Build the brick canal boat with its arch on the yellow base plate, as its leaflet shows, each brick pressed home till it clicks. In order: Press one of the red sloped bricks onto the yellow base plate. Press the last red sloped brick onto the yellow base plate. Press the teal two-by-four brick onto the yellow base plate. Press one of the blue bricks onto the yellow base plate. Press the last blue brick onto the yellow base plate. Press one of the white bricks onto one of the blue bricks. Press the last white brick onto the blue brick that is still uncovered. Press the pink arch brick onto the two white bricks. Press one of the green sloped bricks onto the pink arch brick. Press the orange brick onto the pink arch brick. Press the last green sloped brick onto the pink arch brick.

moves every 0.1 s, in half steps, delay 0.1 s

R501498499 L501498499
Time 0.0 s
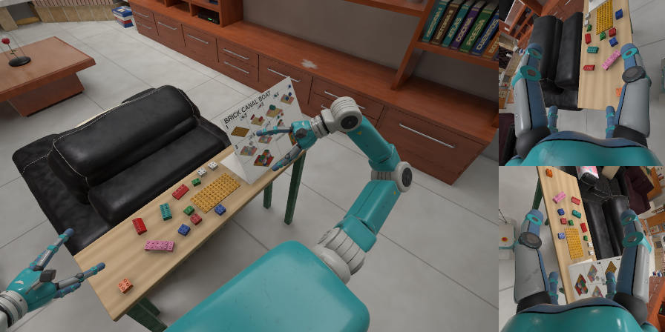C548 R515630386416554497497500600126t500427623i572500623m500572623r428500623e608654379 L394646312520551584597499478126t500573623i573500623m500427623r427500623e366675227

R501492499 L501492499
R501482499e495494506 L501482499e501480490
R503470497e490486508 L501470499e504464484
R503460497e492474506 L503460497e504454484
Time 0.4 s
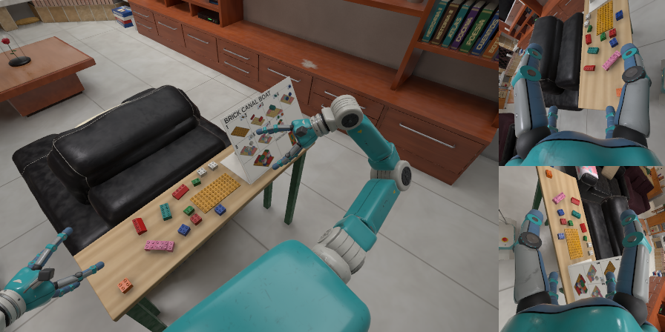C548 R515627386416554497497501600126t500427623i572500623m500572623r428500623e607653380 L394644312520551584597499478126t500573623i573500623m500427623r427500623e366674227

R501452499e493462505 L501450499e502448489
R500442500e493452505 L499442499e501440490
R500444497501500501500e494452503 L501444499501500501500e502442491
R500452497e496460502 L501452499e502452491
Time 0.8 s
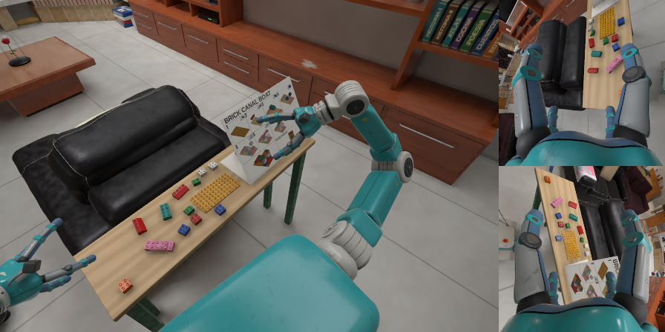C548 R516617385416554497497500600126t500427623i572500623m500572623r428500623e605645381 L394633312520551584597499478126t500573623i573500623m500427623r427500623e366662224

R501460499500500500500e496466502 L501458499e504458493
R501458501e496464502 L500458500e504458493
R500452500e496458502 L500454500e504452493
R501452499e497458500 L501454499e502450491
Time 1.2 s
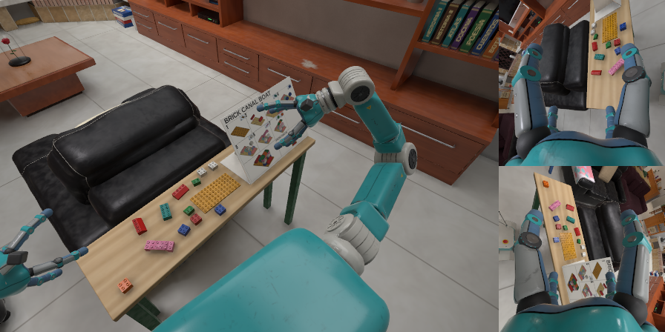C548 R516608385416554497497500600126t500427623i572500623m500572623r428500623e604636381 L394624312520551584597500477126t500573623i573500623m500427623r427500623e367652222

R501458499e497464500 L501458499e503456494
R500460500e496466502 L500460500e503460494
R500456500e496462502 L500456500e503456494
R501456499e496462502 L500456497e503454494
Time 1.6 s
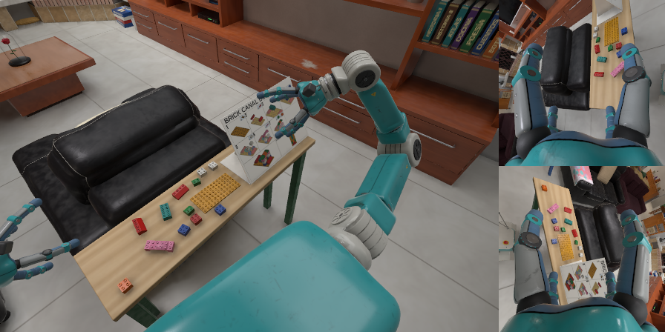C548 R515599386416554497497500600126t500427623i572500623m500572623r428500623e604628382 L394616312520551584597500477126t500573623i573500623m500427623r427500623e368642221

R501460499e496464502 L501458499e503456494
R500458500e494464503 L500458500e503454494
R500460500e494466503 L500458500e502454491
R500468500e494474503 L500468500e504462490
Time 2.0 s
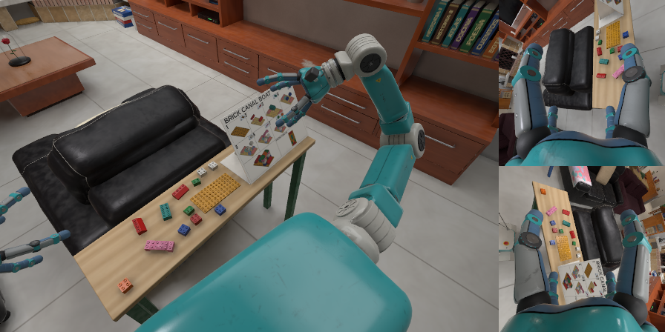C548 R515590386416554497497500600126t500427623i572500623m500572623r428500623e603620382 L394607312520551584597500477126t500573623i573500623m500427623r427500623e368632220

R501480499e494486503 L501480499499500499500e504474490
Re496496502 L501492499e501490496
Le500498497
L500496500
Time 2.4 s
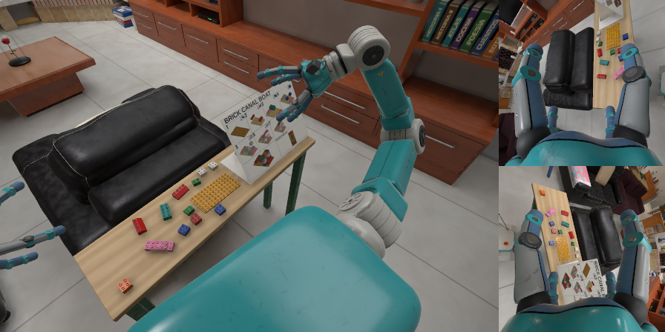C548 R515587386416554497497500600126t500427623i572500623m500572623r428500623e602617383 L394604312520551583597499477126t500573623i573500623m500427623r427500623e369626218

hold
hold
B500500499
B500500494
B500500485
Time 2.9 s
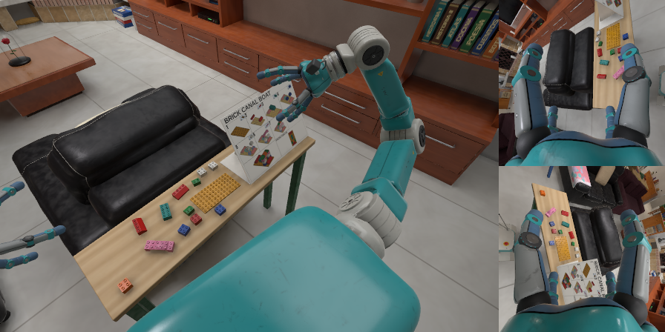C548 R515587386416554497497500600126t500427623i572500623m500572623r428500623e602617383 L394604312520551583597499477126t500573623i573500623m500427623r427500623e369626218

B500500475
B500499466
B500498459
L500498503 B500497451
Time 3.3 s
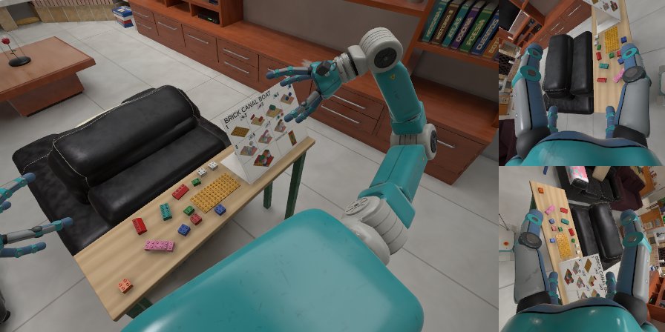C548 R521587385416554502502500600126t500427623i572500623m500572623r428500623e608617376 L396604317524551582596499473126t500573623i573500623m500427623r427500623e365626226

B500496444
R502496497 B500495438
B500493433
R502498501 L502496501 B500492428
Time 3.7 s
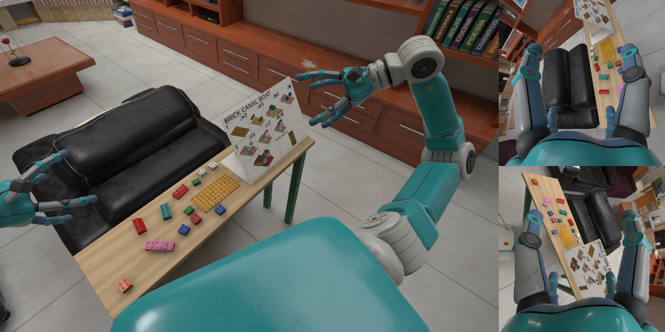C548 R539587380417554516519500598126t500427623i572500623m500572623r428500623e622617358 L405604335538551577590499457126t500573623i573500623m500427623r427500623e359626248

B501490423
B501488421
L500498500 B502486419
B503484418
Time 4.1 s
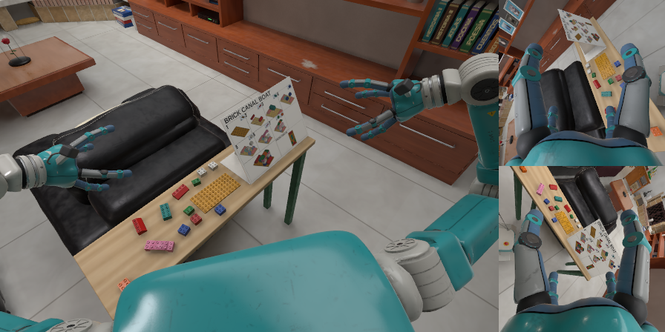C548 R561587369423554534540500592126t500427623i572500623m500572623r428500623e637617329 L420604355554551567578499438126t500573623i573500623m500427623r427500623e356626280

B503482420
L500496500 B503480426
B502478429
B502475431
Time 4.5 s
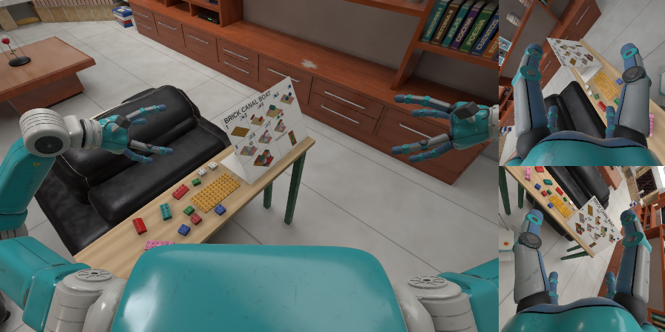C548 R581587354432554550560500580126t500427623i572500623m500572623r428500623e646617294 L440604372567551553562499422126t500573623i573500623m500427623r427500623e362626319

B501473433
R502498500 B501471438
B501469442
B500467450
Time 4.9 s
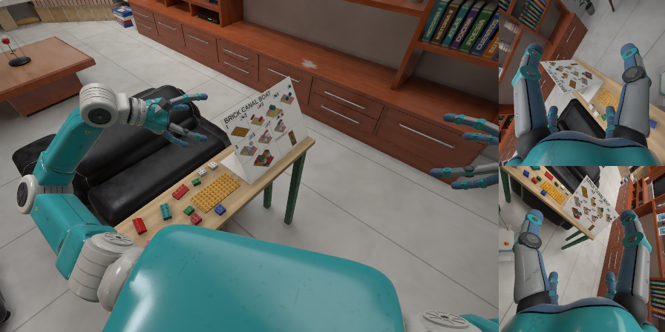C548 R595587337445554563575500566126t500427623i572500623m500572623r428500623e647617264 L462604385577551537544499410126t500573623i573500623m500427623r427500623e374626349

B499466462
B499464461
B499463467
R505498502 B498462483
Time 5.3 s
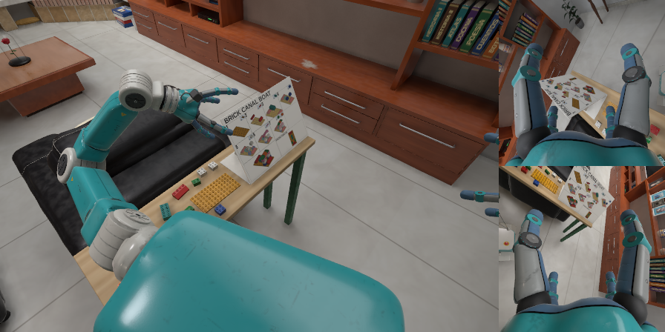C548 R605587320458554573586500550126t500427623i572500623m500572623r428500623e643617243 L482604392583551522527499404126t500573623i573500623m500427623r427500623e388626370

R499496503498500501500 L496498500 B498461488
B497461490
B499460500
B506460501
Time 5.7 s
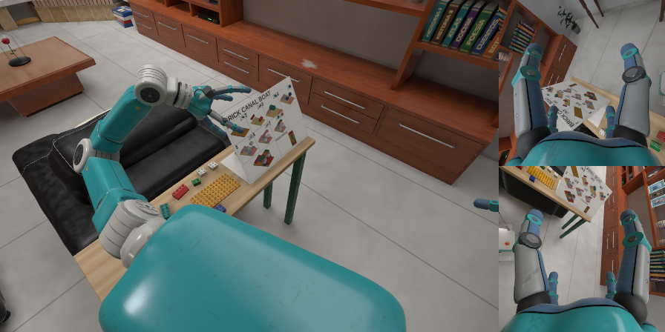C548 R607587317461555574589500546126t500427623i572500623m500572623r428500623e642616238 L488604394584551519522499403126t500573623i573500623m500427623r427500623e392626376

R501498502 B517460509
B526461517
R502500510 B534462520
B542463521
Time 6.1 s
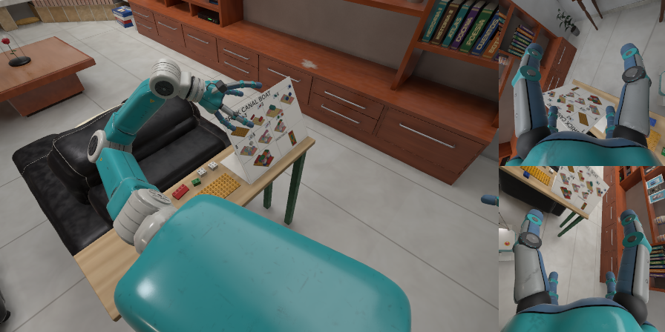C548 R612587318464554576590500543126t500427623i572500623m500572623r428500623e645616241 L495604399584551516519499402126t500573623i573500623m500427623r427500623e400626387

B549464522
B555465522
B560466522
B563467522
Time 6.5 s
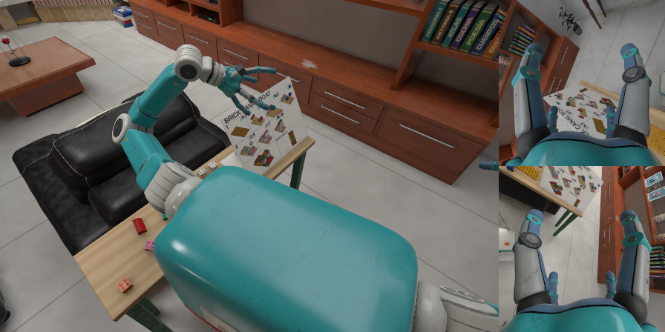C548 R622587337464554576590500543126t500427623i572500623m500572623r428500623e656616260 L506604418584551516519499402126t500573623i573500623m500427623r427500623e411626406

B565468522
L497496499 B565469522
B564470522
B562471522
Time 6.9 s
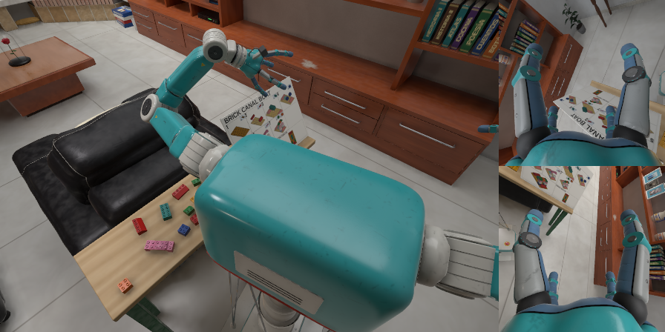C548 R638587366464555575590501543126t500427623i572500623m500572623r428500623e670616285 L522604446584551516519499402126t500573623i573500623m500427623r427500623e425626432

B557472522
B551473522
B544473522
B536474522
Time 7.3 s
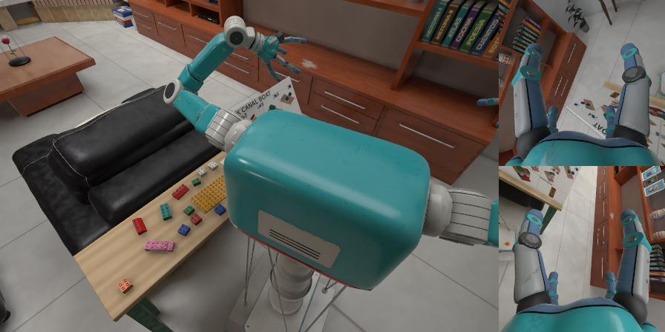C548 R651587388464555575590501543126t500427623i572500623m500572623r428500623e683616307 L535604469584551515519499402126t500573623i573500623m500427623r427500623e438626455

B528474523
B518475523
B507475523
B500475526
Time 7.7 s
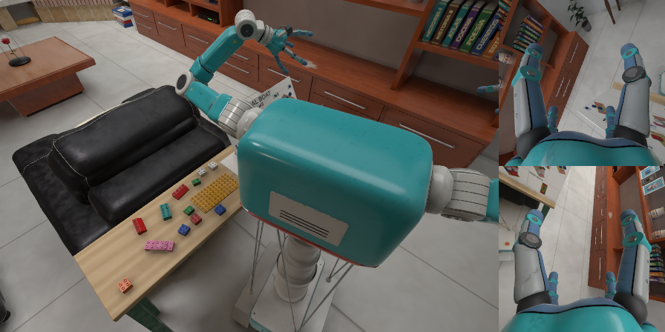C548 R658587400464555575590501543126t500427623i572500623m500572623r428500623e689616319 L542604481584551515518499402126t500573623i573500623m500427623r427500623e445626466

B497476523
B496477519
R501498502 B496477524
B496478530
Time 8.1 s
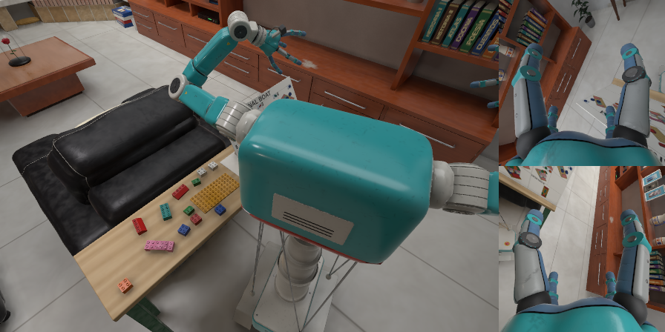C548 R656587407459555573587501548126t500427623i572500623m500572623r428500623e693616328 L535604480583551521525499403126t500573623i573500623m500427623r427500623e439626460

B496479536
B495480542
B496481550
L498496499 B496483553
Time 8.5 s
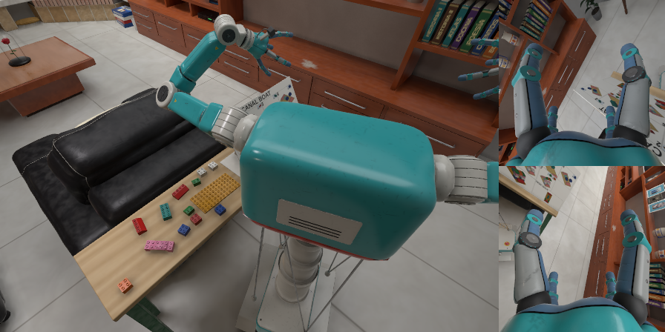C548 R651587418451555568581501558126t500427623i572500623m500572623r428500623e696616344 L522604477580551530535499407126t500573623i573500623m500427623r427500623e430626446

B496485561
R498498500 L498498498 B496486565
B497488568
B498490573
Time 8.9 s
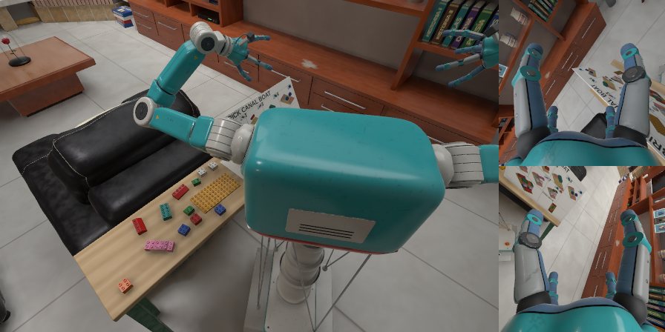C548 R642587431441555560572501570126t500427623i572500623m500572623r428500623e698616369 L506604470575551542549499413126t500573623i573500623m500427623r427500623e418626422

B498492578
B498494582
R498496500 L498496498 B499496583
B499499582
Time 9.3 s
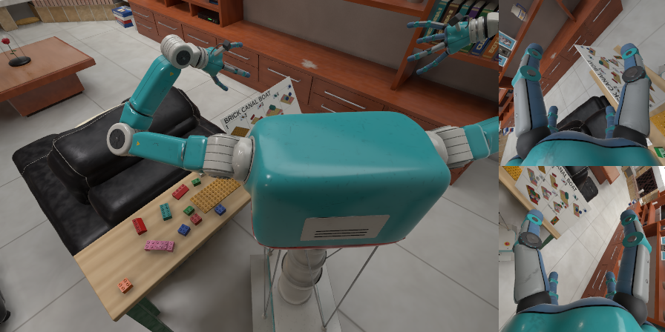C548 R623587451428555543552501585126t500427623i572500623m500572623r428500623e694616401 L481604455562551559569499428126t500573623i573500623m500427623r427500623e409626390

L498498502500498500500 B500501584
B501503584
B501505583
L500498500 B501507583
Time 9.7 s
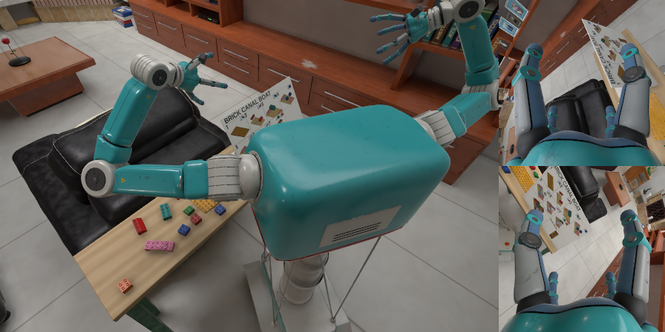C548 R601587465420555525530501595126t500427623i572500623m500572623r428500623e681616434 L462604435546551573585499447126t500573623i573500623m500427623r427500623e407626354

B502509580
B502511575
B501513569
B501515564
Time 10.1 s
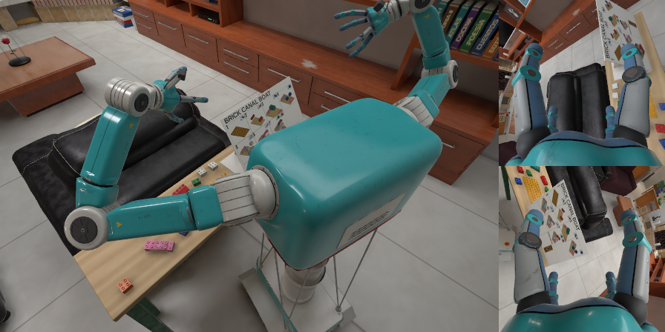C548 R578587474417555508510501600126t500427623i572500623m500572623r428500623e661616463 L449604415530551581594499466126t500573623i573500623m500427623r427500623e413626321

R501498498 B500517556
B499519547
L501496501 B497520542
B497522538
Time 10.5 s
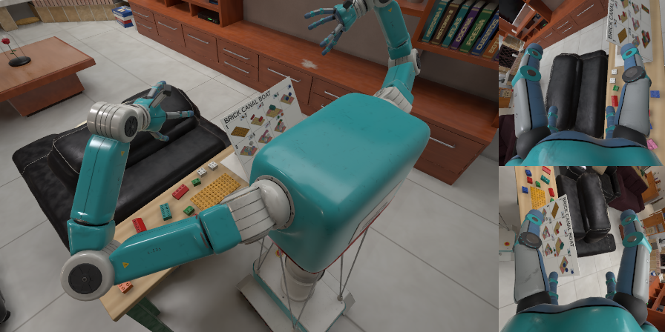C548 R556587479417555491490501599126t500427623i572500623m500572623r428500623e640616484 L440604396513551585599499485126t500573623i573500623m500427623r427500623e423626298

R503496497 B497523538
B497525531
L500498500500502500500 B497526523
R504496499 B497526518
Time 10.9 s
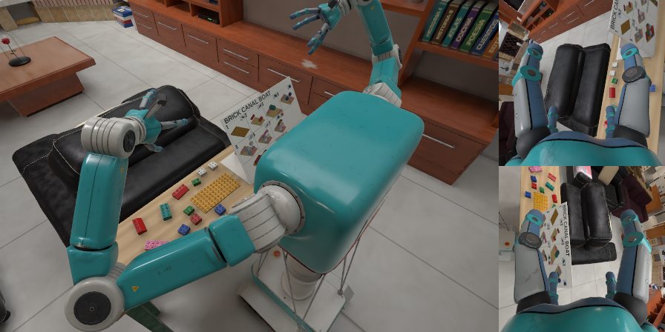C548 R543587479418555482479501598126t500427623i572500623m500572623r428500623e629616492 L438604385504551586600499496126t500573623i573500623m500427623r427500623e430626287

L503496498 B498527511
hold
R502498499
hold
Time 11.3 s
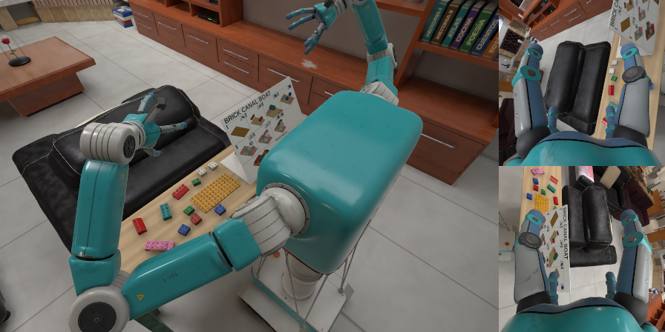C548 R541587479419555480476501597126t500427623i572500623m500572623r428500623e626616494 L438604381502551586600499498126t500573623i573500623m500427623r427500623e433626284

hold
hold
hold
L502496499
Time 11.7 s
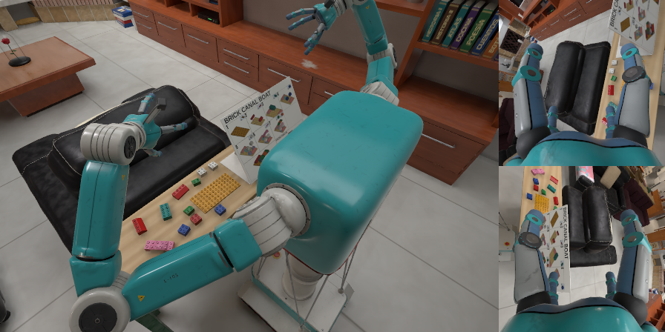C548 R540587479419555480476501597126t500427623i572500623m500572623r428500623e626616494 L438604381502551586600499499126t500573623i573500623m500427623r427500623e433626283

hold
hold
L499520506487496499500 B500500500
L498542514473490500500
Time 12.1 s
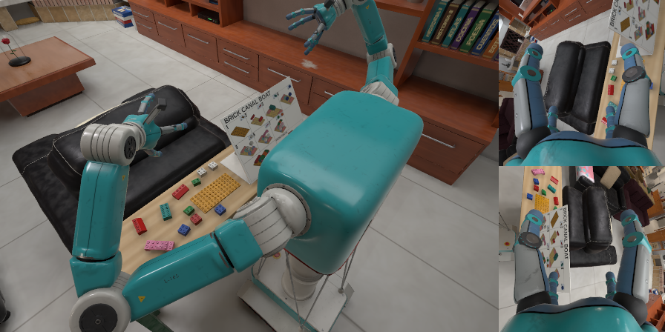C548 R540587479419555479476501597126t500427623i572500623m500572623r428500623e626616494 L438604381502551586600499499126t500573623i573500623m500427623r427500623e433626283

L500550517457486501500
L499554520446482504500
R501498502 L494562523445476502500e470458572
R503498500 L494572523453472499500
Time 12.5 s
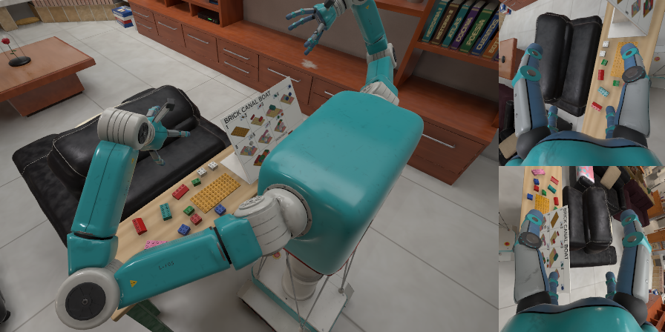C548 R540587478419555479476500597126t500427623i572500623m500572623r428500623e626616494 L438614383495571571600500507126t500573623i573500623m500427623r427500623e430615289

L496586525470468492500
L494596526486464488500
L494600526494462487500
L494600526496462488500
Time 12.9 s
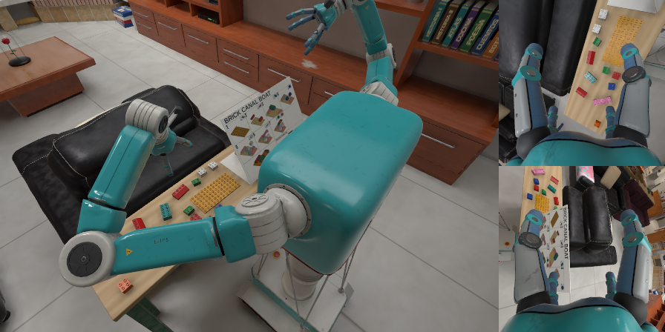C548 R541587479419555479476501597126t500427623i572500623m500572623r428500623e626616495 L436635389485589544595500532126t500573623i573500623m500427623r427500623e426617302

L495600528496460488500
L495600528496460488500
L494598526498460490500
L494598526498462490500
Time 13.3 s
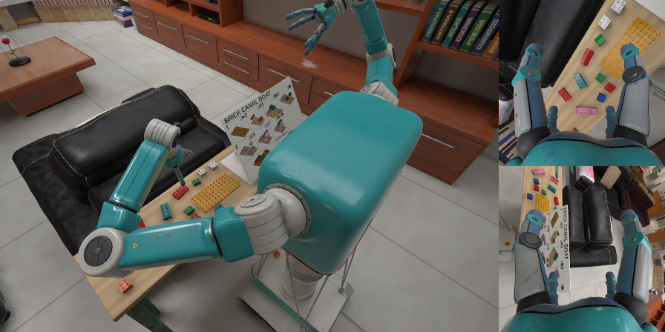C548 R540587479419555479476501597126t500427623i572500623m500572623r428500623e626616494 L434658395482592536581493558126t500573623i573500623m500427623r427500623e427629309

L494598526501466492500
L493594525504470492500
L495584521501476494500e522556517
R499496498 L495568518499482498500
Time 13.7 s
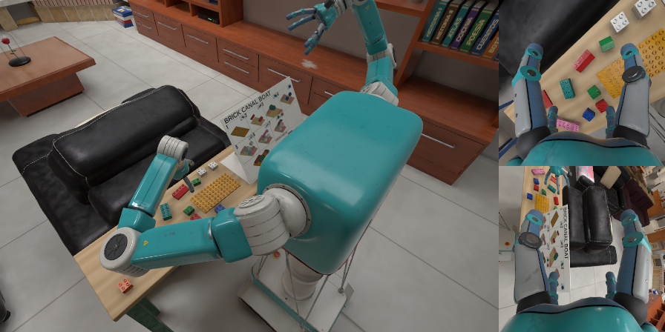C548 R541587479419555479476501597126t500427623i572500623m500572623r428500623e626616494 L433677400480593531565489575126t500573623i573500623m500427623r427500623e430641314

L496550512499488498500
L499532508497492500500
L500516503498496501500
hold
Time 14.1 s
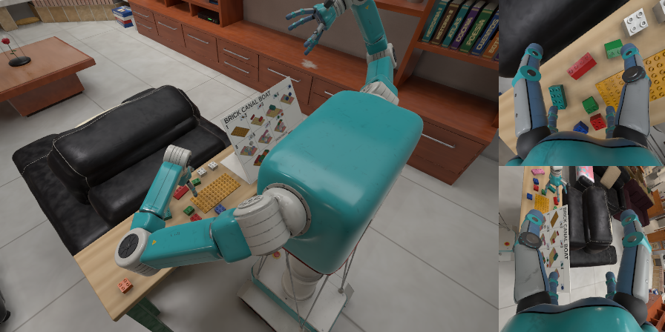C548 R540587479419555479476501597126t500427623i572500623m500572623r428500623e626616494 L432692404479594527554488583126t500573623i573500623m500427623r427500623e433648318

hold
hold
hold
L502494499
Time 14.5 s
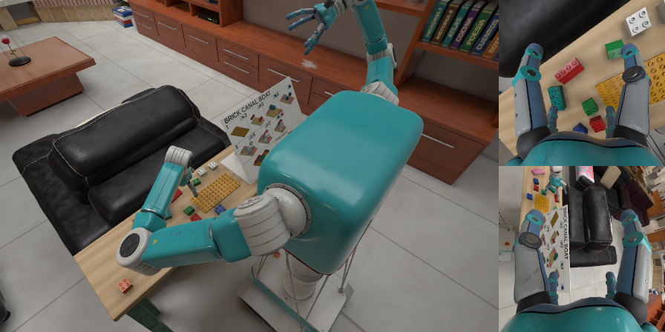C548 R540587479419555479476501597126t500427623i572500623m500572623r428500623e626616494 L432693404478594527554489584126t500573623i573500623m500427623r427500623e433649318

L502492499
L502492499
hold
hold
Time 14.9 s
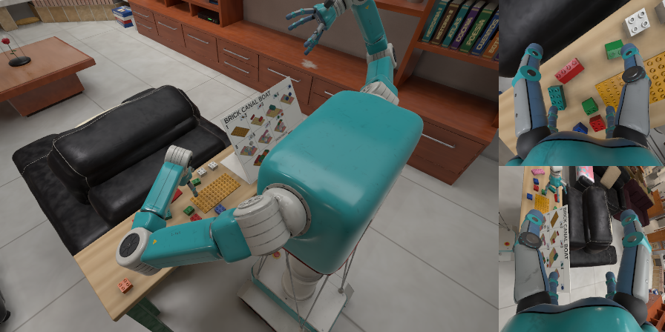C548 R540587479419555479476501597126t500427623i572500623m500572623r428500623e626616494 L432692404478594527554489584126t500573623i573500623m500427623r427500623e433648318

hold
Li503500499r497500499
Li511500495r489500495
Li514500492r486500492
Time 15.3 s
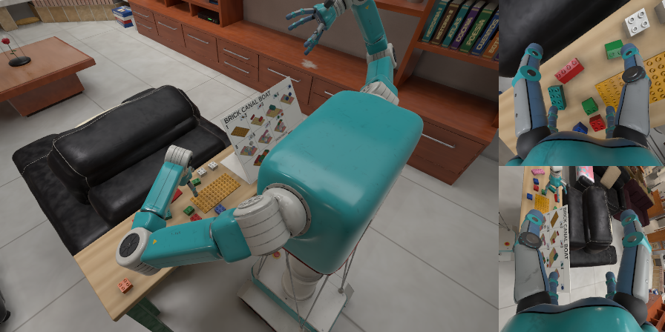C548 R540587479419555479476501597126t500427623i572500623m500572623r428500623e626616494 L432692404478594527554489584126t500573623i573500623m500427623r427500623e433648318

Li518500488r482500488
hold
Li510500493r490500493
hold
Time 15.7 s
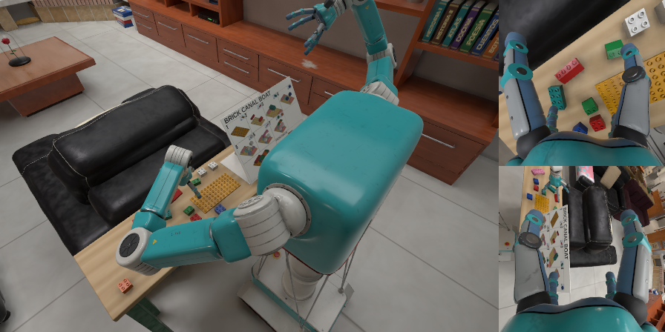C548 R540587479419555479476501597126t500427623i572500623m500572623r428500623e626616494 L432692404478594527554489584126t500573623i590500613m500427623r410500613e433648318

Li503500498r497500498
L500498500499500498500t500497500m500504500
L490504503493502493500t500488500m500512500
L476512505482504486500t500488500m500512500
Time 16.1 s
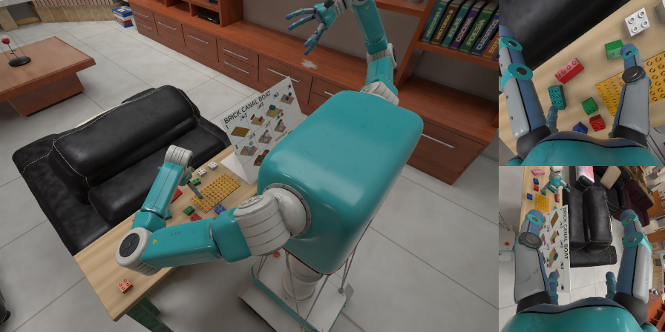C548 R540587479419555479476501597126t500427623i572500623m500572623r428500623e626616494 L432692404478594527554489584126t500572623i596500609m500428623r404500609e433648318

L470516506476506480500t500490500m500511500
L472516505475508478500t500493500m500511500
L473516504474508477500t500494500m500511500
L475518506474508477500t500495500m500511500
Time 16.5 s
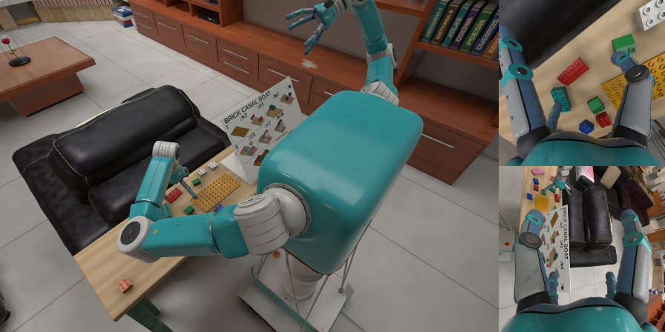C548 R540587479419555479476501597126t500427623i572500623m500572623r428500623e626616494 L427697405492599512556495583102t500558624i596500609m500443624r404500609e432646326

L479528505479506481500t500494500m500504500
L485538503484504484500t500493500m500504500
L493540500491502491500t500497500m500501500
L498532501t500498500i499500500m500512499r501500500
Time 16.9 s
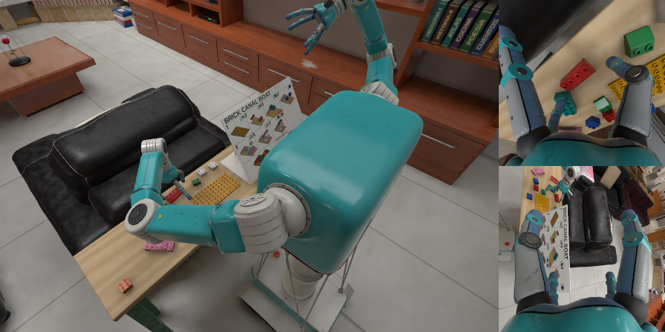C548 R540587479419555479476501597126t500427623i572500623m500572623r428500623e626616494 L423702405506600496559499580088t500552624i596500609m500451623r404500609e434644338

L500518497500500500500t500501500i500500499m500501500r500500499
Lt500497500
Li503500497m500496500r497500497
Li503500497r497500497
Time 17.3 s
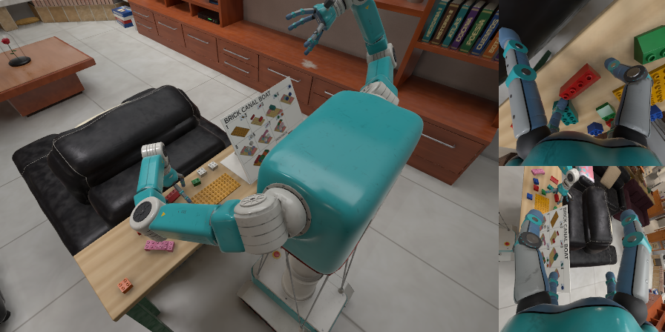C548 R540587479419555479476501597126t500427623i572500623m500572623r428500623e626616494 L422709405509599494560500580080t500549624i593500611m500456623r407500611e436646339

Lm500503500
Lt500491500m500512500
Lt500489500
Lt500488500m500512500
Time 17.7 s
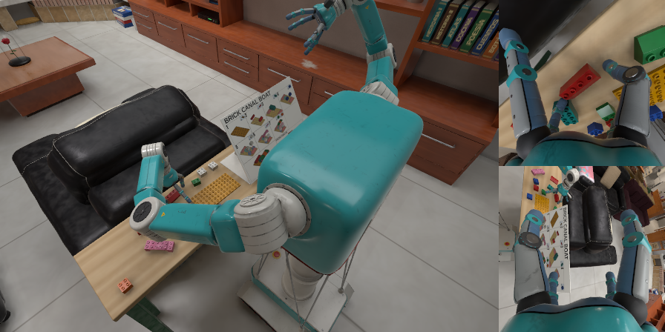C548 R540587479419555479476501597126t500427623i572500623m500572623r428500623e626616494 L422709405509599494560500580075t500545624i593500612m500457623r407500612e436646339

Lt500487500m500512500
Lt500495498m500507498
Lt500485495i501500499m500522492r499500499
Lt500476490i499500501m500536483r501500501
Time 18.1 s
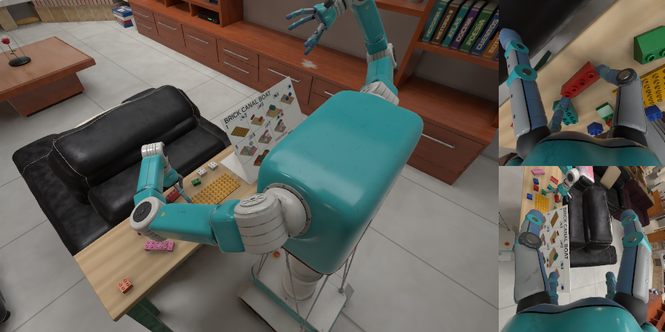C548 R540587479419555479476501597126t500427623i572500623m500572623r428500623e626616494 L422708405509599494560500580059t500536624i593500612m500463624r407500612e436646339

L500494500t500473489i496500503m500538481r504500503
L502476499t500472488i496500503m500538481r504500503
L504456499501502502500i496500503r504500503
L514450495507520507500i495500503r505500503
